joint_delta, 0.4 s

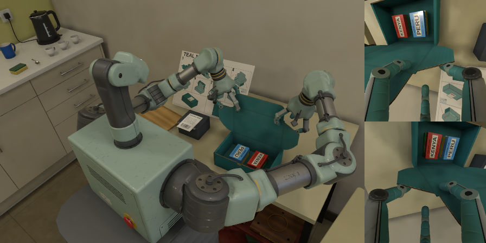R joints 76 28 -59 72 118 -111 5, 628 -142 209, 10 34 -94, 30 88 35, 66, tips 0 -41 146, 37 20 147, -35 20 147. L joints 65 21 -43 87 110 -128 38, 598 97 212, 18 -31 -93, -51 78 -36, 66, tips 0 41 146, 37 -20 147, -35 -20 146. Torso joints 399. Base. Camera -220 -469 951, 52 57 -63, 67 -73 -11

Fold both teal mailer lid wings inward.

R427581553601490659684499t500499501i498501500m500500500 L399548583631409646688499i498499500m500500500 B500500500
